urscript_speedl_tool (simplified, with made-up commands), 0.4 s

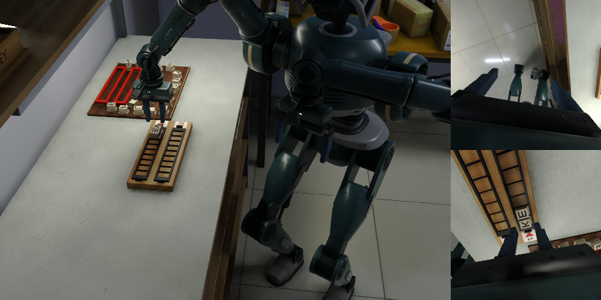R -227 886 1290, -1 100 -1, -99 -1 15, 35. L 166 721 924, 0 100 0, -79 0 62, 110. Base. Camera 1790, -1 62 79, 100 1 0

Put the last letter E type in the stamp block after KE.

right: speedl(in_tool([-0.053, 0.080, -0.029, -0.01, -0.01, 1.19]), a=5)
right: rq_move(175)
left: speedl(in_tool([0.000, 0.000, 0.000, 0.00, 0.00, 0.00]), a=5)
left: rq_move(0)
set_base([0.000, 0.000, 0.000])
